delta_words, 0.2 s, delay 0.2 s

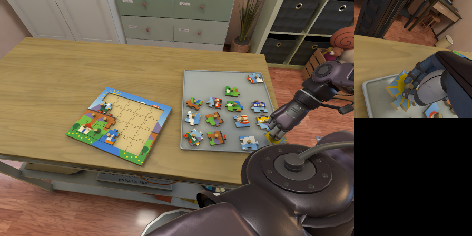R 309 471 267, 0 100 0, -82 0 -57, 5, tips 13 30 104, 20 49 105, 5 47 105, -8 35 50, -18 34 46. Base. Head -34 55. Camera 534, 0 82 57, 100 0 0

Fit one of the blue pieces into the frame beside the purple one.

R up 13 tipaway 0 close 5t500504499i499497499m500499500r500500500l500500500 B500500500
